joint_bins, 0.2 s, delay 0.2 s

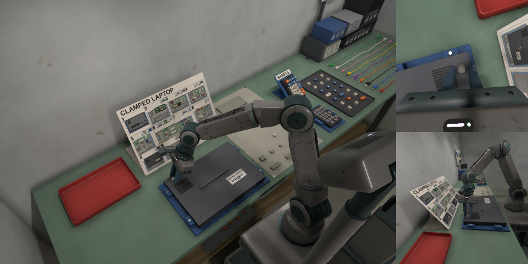R joints 6 22 51 104 -3 45 -40, 447 342 63, 5 36 -93, 99 -13 0, 25. Torso joints 326. Base. Camera -131 597 986, 58 -37 -73, -56 -83 -2

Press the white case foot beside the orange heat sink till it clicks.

128 128 128 128 128 128 128 59 128 128 128 128
